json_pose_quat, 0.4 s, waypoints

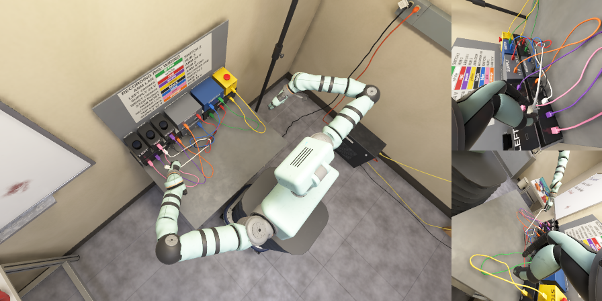R 360 -336 238, 20 -5 -98, 23 97 0, 13, tips 13 21 104, 13 57 105, 6 37 62. L 530 249 170, 53 23 -82, -39 92 0, 6, tips 14 -26 104, 13 -52 105, 6 -38 52. Base. Camera 161 348 1304, 19 -29 -94, -74 -67 6
{"right": {"position": [0.360, -0.336, 0.238], "rotation": [0.103, 0.114, 0.988, -0.012], "gripper": 0.013, "thumb": [0.013, 0.021, 0.104], "index": [0.013, 0.057, 0.105], "middle": [0.006, 0.037, 0.062]}, "left": {"position": [0.530, 0.249, 0.170], "rotation": [0.295, -0.191, 0.934, 0.061], "gripper": 0.006, "thumb": [0.014, -0.026, 0.104], "index": [0.013, -0.052, 0.105], "middle": [0.006, -0.038, 0.052]}, "base": [0.000, 0.000, 0.000]}

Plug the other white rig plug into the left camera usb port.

{"right": {"gripper": 0.012, "thumb": [0.013, 0.022, 0.104]}, "left": {"position": [0.553, 0.265, 0.163], "rotation": [0.299, -0.109, 0.947, 0.036], "gripper": 0.000, "thumb": [0.014, -0.032, 0.103], "index": [0.014, -0.044, 0.103], "middle": [0.005, -0.037, 0.053]}}
